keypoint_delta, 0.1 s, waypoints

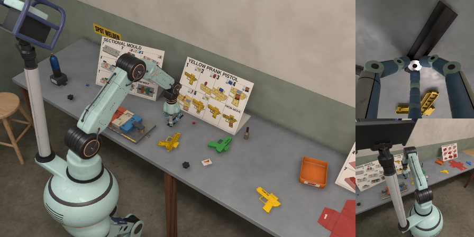R -36 1425 1492, 0 100 0, 80 0 -59, 18, tips 0 -17 146, 15 9 146, -14 9 147. Base. Camera 1444, 0 68 73, 100 0 0

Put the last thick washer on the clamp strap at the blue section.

R500466500510499492486499509t500504498i492495496m508495496 B500500500
